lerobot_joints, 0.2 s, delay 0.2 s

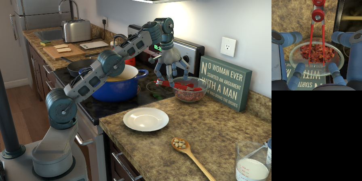R joints -58 65 49 23 -20 96 -32, 681 97 134, 22 -6 -97, 69 71 11, 88, tips 0 -54 157, 54 0 157, 0 54 158, -55 0 157. Torso joints 529. Camera -44 -804 603, 45 79 -42, 87 -50 -1
{"j1.pos": -58.2, "j2.pos": 64.7, "j3.pos": 48.5, "j4.pos": 22.7, "j5.pos": -20.2, "j6.pos": 95.8, "j7.pos": -31.6, "grip.pos": 55, "thumb_x.pos": 0.0, "thumb_y.pos": -53.9, "thumb_z.pos": 157.3, "index_x.pos": 53.9, "index_y.pos": 0.0, "index_z.pos": 157.3, "middle_x.pos": 0.0, "middle_y.pos": 53.6, "middle_z.pos": 157.5, "ring_x.pos": -54.6, "ring_y.pos": 0.0, "ring_z.pos": 157.4, "t1.pos": 529.3}

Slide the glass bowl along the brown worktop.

{"j1.pos": -44.4, "j2.pos": 48.0, "j3.pos": 40.6, "j4.pos": 33.9, "j5.pos": 15.3, "j6.pos": 92.5, "j7.pos": -57.7, "grip.pos": 55, "thumb_x.pos": 0.0, "thumb_y.pos": -54.2, "thumb_z.pos": 157.2, "index_x.pos": 53.6, "index_y.pos": 0.0, "index_z.pos": 157.1, "middle_x.pos": 0.0, "middle_y.pos": 53.1, "middle_z.pos": 157.6, "ring_x.pos": -53.3, "ring_y.pos": 0.0, "ring_z.pos": 157.3, "t1.pos": 529.3}
